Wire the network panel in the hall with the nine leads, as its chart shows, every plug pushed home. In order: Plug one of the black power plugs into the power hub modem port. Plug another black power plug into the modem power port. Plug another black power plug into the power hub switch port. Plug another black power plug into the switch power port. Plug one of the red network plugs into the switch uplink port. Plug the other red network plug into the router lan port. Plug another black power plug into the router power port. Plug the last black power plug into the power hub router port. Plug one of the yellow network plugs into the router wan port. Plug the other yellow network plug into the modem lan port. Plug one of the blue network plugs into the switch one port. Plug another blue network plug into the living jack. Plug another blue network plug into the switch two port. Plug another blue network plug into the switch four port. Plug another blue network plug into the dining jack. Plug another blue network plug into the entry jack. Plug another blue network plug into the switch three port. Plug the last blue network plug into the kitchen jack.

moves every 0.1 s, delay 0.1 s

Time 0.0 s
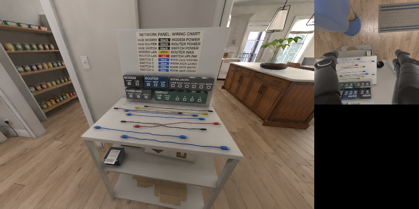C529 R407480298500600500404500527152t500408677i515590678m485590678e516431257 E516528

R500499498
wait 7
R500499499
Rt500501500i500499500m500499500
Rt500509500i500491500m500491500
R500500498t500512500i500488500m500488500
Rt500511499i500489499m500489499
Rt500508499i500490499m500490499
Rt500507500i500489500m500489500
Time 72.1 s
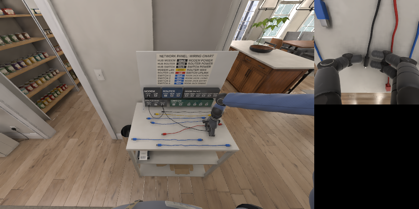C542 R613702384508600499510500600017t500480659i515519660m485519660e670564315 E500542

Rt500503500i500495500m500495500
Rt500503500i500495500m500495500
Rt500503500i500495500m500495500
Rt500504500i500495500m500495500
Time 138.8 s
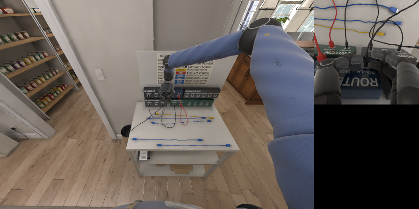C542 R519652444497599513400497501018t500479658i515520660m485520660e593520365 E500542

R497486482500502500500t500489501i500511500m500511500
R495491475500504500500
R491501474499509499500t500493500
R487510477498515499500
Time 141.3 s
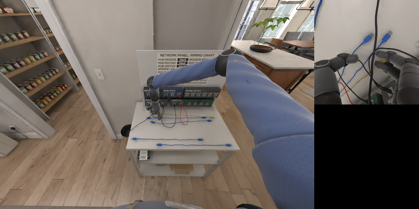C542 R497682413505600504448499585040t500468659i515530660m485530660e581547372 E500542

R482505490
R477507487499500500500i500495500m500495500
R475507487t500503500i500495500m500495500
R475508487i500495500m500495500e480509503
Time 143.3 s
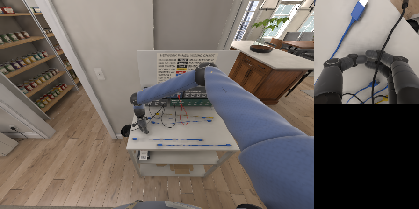C542 R472698384504600503444499583000t500491659i515505661m485505661e564560374 E500542

R526499488t500502499i500498499m500498499
R526499490499498499500t500504497i500496498m500496498
R527499492499498499500t500505496i500494497m500494497e525497497
R527499492500498500500e525495497
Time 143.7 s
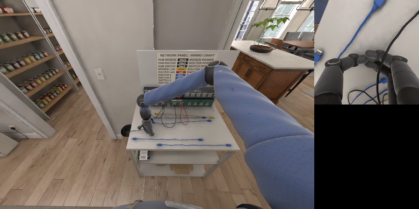C542 R484698379504600503441500581000t500492659i515505661m485504661e575560373 E500542

R526499493500498500500e526497496
R527500493e527499496
R527498495500499500500e527496496
R528501493499498499500e527498495
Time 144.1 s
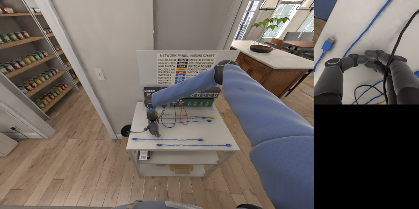C542 R494698377503600504440499580000t500493659i515504661m485504661e584557372 E500542

R527496496
R527499494500499500500
R527499495500499500500
R525499495
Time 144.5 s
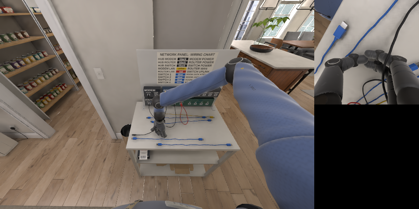C542 R508697375503600503438499578000t500493659i515504661m485504661e598555368 E500542

R520499496500499500500e517497495
R511499498
R502499499
hold
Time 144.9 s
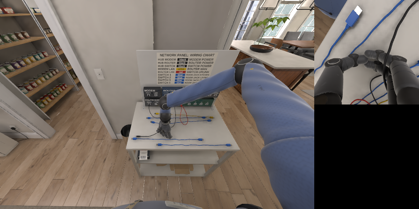C542 R515698374503600503437499578000t500493659i515504661m485504661e603555367 E500542

hold
hold
hold
hold
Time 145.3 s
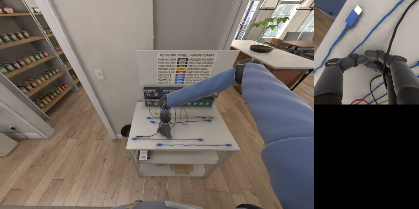C542 R515698374503600503437500578000t500493659i515504661m485504661e603555366 E500542

hold
hold
hold
hold
hold
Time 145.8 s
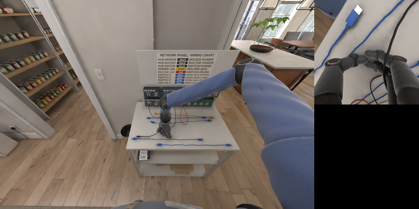C542 R515698374503600503437500578000t500493659i515504661m485504661e603555367 E500542

hold
hold
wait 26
R509499499500499499500
R519499499t500500499i500501500m500501500e517497495
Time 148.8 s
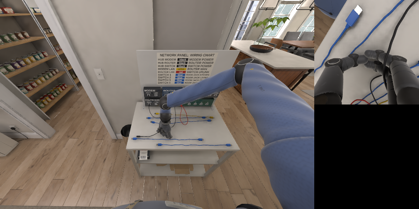C542 R515698374503600503437500577000t500493659i515504661m485504661e604555366 E500542

R528499498t500487504i500517506m500517506e526496491
R534500498500499500500t500473507i500533508m500533508e531496488
R536501498t500472507e533498486
R535499498500499500500t500479504i500522503m500522503e533498485
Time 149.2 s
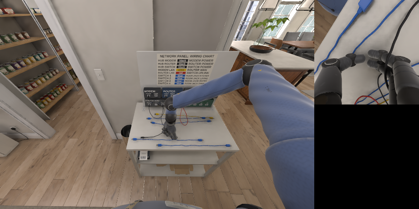C542 R529700373504600503436500576028t500475664i515525667m485525667e616554361 E500542

R536499498e532498484
R535499498500499499500i500507501e531498483
R530500498500499499500i500505501
R523500499e529515483
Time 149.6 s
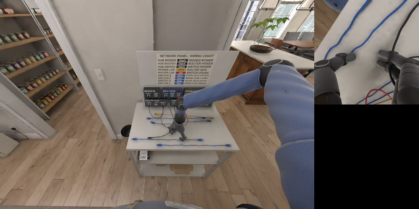C542 R542700373504600503435500576057t500460667i515540668m485539669e626553356 E500542

R510501502i500502501
R499501505t500499500
R492501508t500498500i500500501
R491501508500500499500
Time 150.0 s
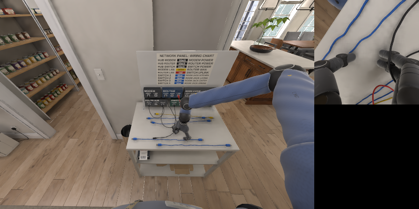C542 R547700375504600503434500575059t500459667i515540668m485540669e632556352 E500542

R491501508t500499501i500503502
R491502508
R492502507
R492501507i500505502
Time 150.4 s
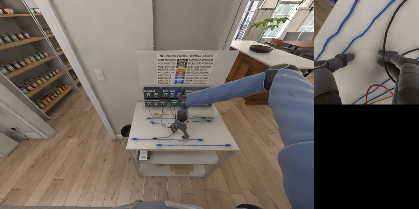C542 R545700378504600503434501575060t500456668i515539668m485540669e629556354 E500542

R492496506t500502500
R493488505t500502500i500506502
R494476503501499500500i500502501
R493467502500497500500i500498499
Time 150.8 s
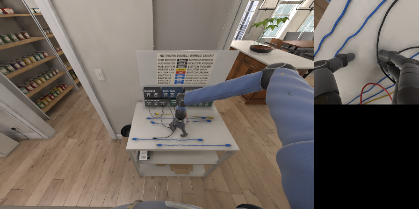C542 R542696381504600503434501575061t500458668i515543670m485540669e628554354 E500542

R493458501500495500500e499474499
R494456501500493499500e501470498
R496460501500492499500e502474497
R497469501500493500500e503481496
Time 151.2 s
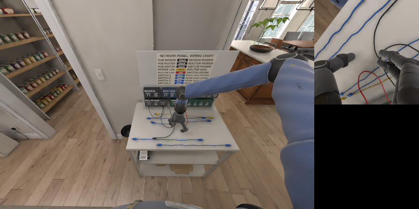C542 R540680382504600504428500569060t500458668i515541669m485540669e628542354 E500542

R498483500499496500500
R499494499
hold
hold
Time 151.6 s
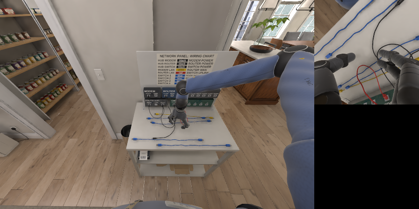C542 R540674382504600504424500565060t500458668i515541669m485540669e629539353 E500542

hold
hold
R499498498
hold
hold
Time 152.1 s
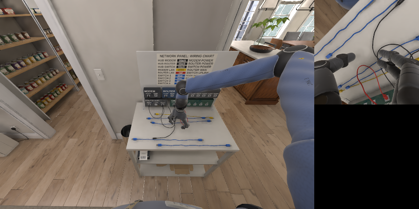C542 R540674382504600504424501565060t500458668i515541669m485540669e629539353 E500542

hold
R496489498500499500500t500505494i500491491m500492491
R492481497500497500500t500511491i500487491m500488492
R487483496501491500500t500510492i500489493m500489493
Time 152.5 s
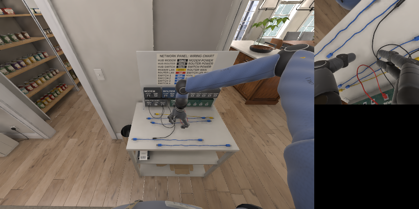C542 R539671381504600504423500564051t500461665i515536665m485535664e628538353 E500542

R483492494500484500500i500491498m500492498
R481499494500482500500t500503498m500494499
R481501495500481500500t500503500i500494500m500495500e487498507
R481501495500481500500t500503501m500496500
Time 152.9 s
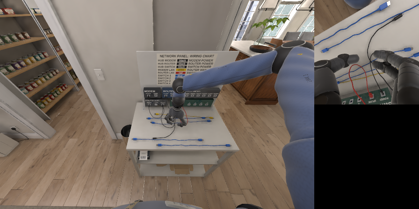C542 R531669379503600505409500542031t500471658i515524660m485524660e623535356 E500542

R481499495500482500500t500505501
R482498494500482500500t500504499i500499499m500500499
R482497494501481500500t500505498i500498499m500499499
R481496495501481500500t500500499i500499500m500499500e489495505
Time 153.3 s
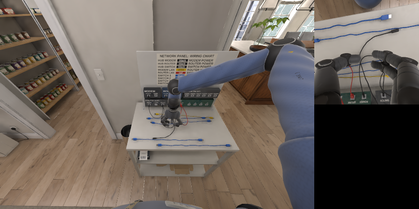C542 R524668377501600506401501515024t500476658i515522660m485522660e617534359 E500542

R481495495500481500500t500501500i500498500m500498500
R481495495500482500500t500500501i500501500m500500501
R482495495500482500500t500501501i500501500
R482494495500482500500
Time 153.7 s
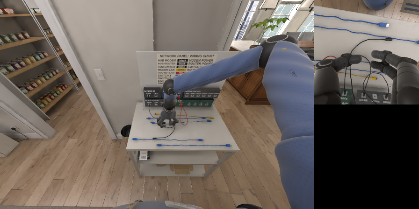C542 R517667376500600506400501490022t500476658i515521660m485521660e612532361 E500542

R481493495500481500500e489494504
R481494495500481500500e488494504
R481494495500482500500e488495504
R482495495500482500500e491496503
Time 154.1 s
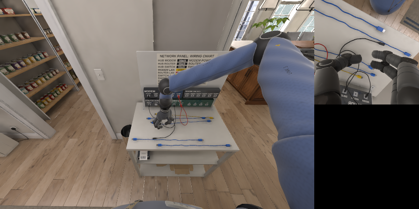C542 R508665374498600506408501460022t500477659i515522660m485521660e605529363 E500542

R482496495500481501500e489499503
R481498495500481501500e489498503
R481499495500482500500e488501505
R482501494500482500500e486504505
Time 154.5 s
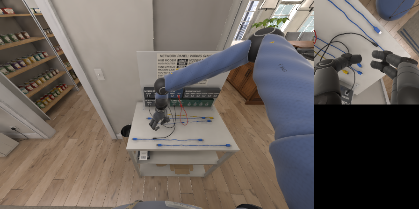C542 R501664372496600505423501436022t500477659i515522660m485521660e598527365 E500542

R482504494500481500500e488504505
R484508495500481501500e488506504
R486510495500482501500e490507504
R489512495500482500500e492508504
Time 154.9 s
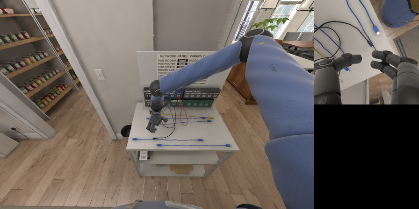C542 R494668370495600504445500417022t500477659i515522660m485521660e593529367 E500542

R491514495500482500500e492510504
R492516496500482501500e494510503
R494516497501482501500
R495516496501481500500
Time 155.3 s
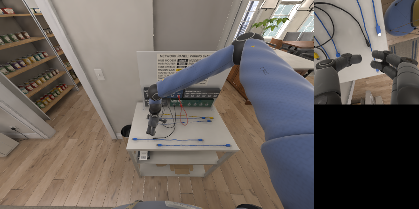C542 R491674369493600502466500406022t500477659i515522660m485521660e589531369 E500542

R495517496500481500500
R494517497500481501500
R495517497500482501500
R497517497500486500500
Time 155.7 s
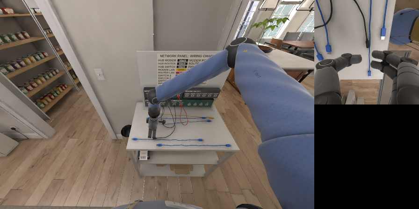C542 R489682368492600500498500400022t500477659i515522660m485521660e585537370 E500542

R498516498500491500500e494510502
R498510498
hold
hold
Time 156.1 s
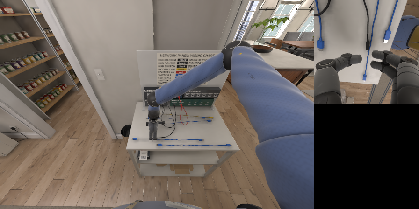C542 R489687368492600500506500400022t500477659i515522660m485521660e583538371 E500542

hold
R503504499500498500500
R508510500500495500500
R511516500500494500500
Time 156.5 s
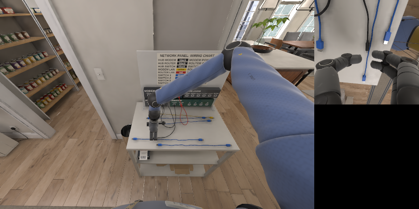C542 R491689368492600499509500400022t500477659i515522660m485521660e585540371 E500542

R512518500500494500500e514522499
R509517500500495500500e518530498
R506516499500497500500e512525499
R502514499e503515500
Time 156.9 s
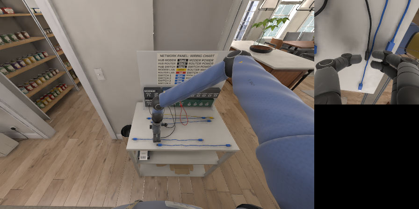C542 R495698368492600498516499401022t500477659i515522660m485521660e590550370 E500542

R499509501e501510500
R497508504e499509501
R497500512
R497500515
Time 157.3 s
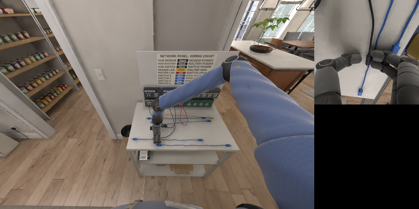C542 R494702370492600498516500401022t500477659i515522660m485521660e589554371 E500542

R497502513
R498499507
R500498500
R501498496
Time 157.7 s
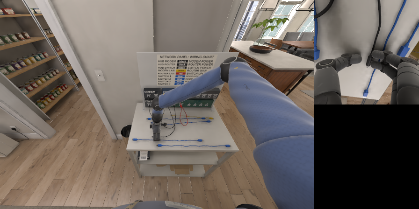C542 R494703374492600498516500401022t500477659i515522660m485521660e589554371 E500542

hold
R499499499
hold
hold
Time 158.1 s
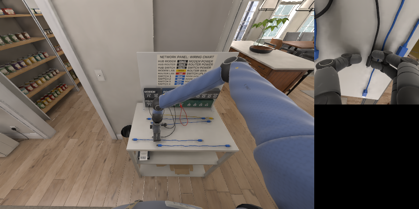C542 R494703374492600499516500401022t500477659i515522660m485521660e589554371 E500542

hold
hold
hold
R499499495500505500500
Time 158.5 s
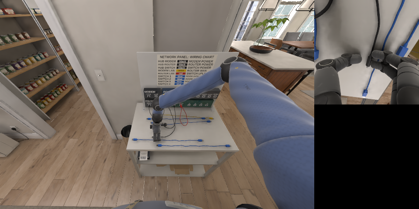C542 R494703374492600499516500401022t500477659i515522660m485521660e589554371 E500542

R499500492500510500500
R500503493500508500500
R500505496
hold
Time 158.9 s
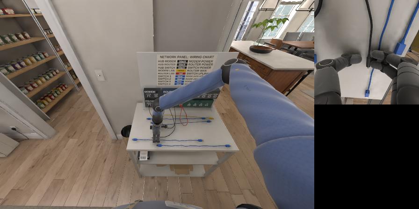C542 R494704372492600499506500400022t500477659i515521659m485521660e590557371 E500542

hold
R499498500
R499496500t500504500i500497501m500496500
R499497499t500505500i500496501m500495500
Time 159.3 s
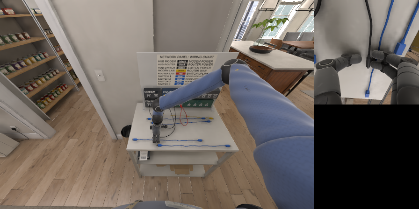C542 R494704372492600499506499400022t500477659i515522660m485521660e590557371 E500542

Rt500505500i500495500m500495500
Rt500504500i500495500m500495500
Rt500503500i500495500m500495500
Rt500503500i500495500m500495500
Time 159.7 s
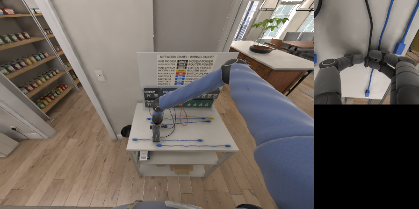C542 R494704372492600499506500400009t500483659i515515660m485515660e590557370 E500542

Rt500503500i500495500m500499500
Rt500504500i500495500m500501500
Rt500499500i500495500
Ri500498500
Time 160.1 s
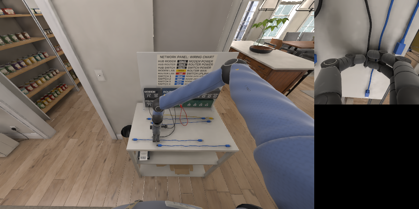C542 R494703372492600499506500400004t500486659i515510661m485514660e590556370 E500542

Rt500503498i500497498m500496499
hold
hold
Rt500504498m500496498
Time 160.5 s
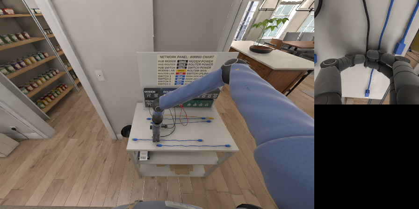C542 R494703372492600499506500400003t500485659i515509660m485513661e590557370 E500542

Rt500505498i500497498
R499498499t500505497
R499495499t500506497m500495498
R499490499i500496498
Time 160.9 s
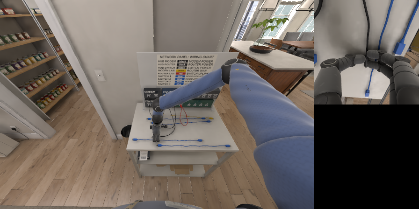C542 R494703372492600499506500400003t500485659i515509660m485513661e590556370 E500542

R499482502500501499500t500507496m500494497
R499475505500504499500i500495497
R499474509500510500500
R500478512500516500500t500508495i500494496m500493496
